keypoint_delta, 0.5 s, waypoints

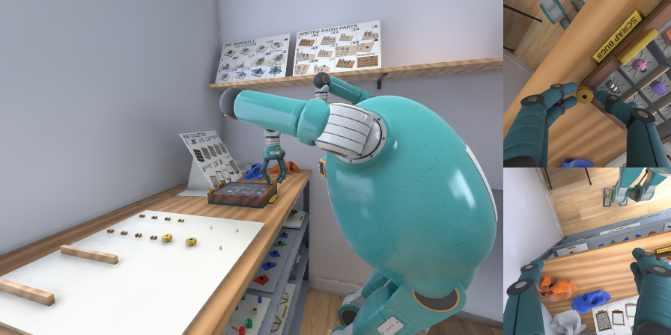R 323 53 1183, 0 100 0, -52 0 -86, 126, tips 0 -75 146, 12 74 147, -12 74 147. L 86 236 1022, 1 100 1, -93 1 -36, 29, tips 0 23 145, 12 -22 147, -12 -22 146. Base. Camera 299, -1 17 98, 100 3 0

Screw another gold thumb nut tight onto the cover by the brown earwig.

R500500500500500500500500500 L500500500511500491491500509t500500500i500501500m500500500 B500500500
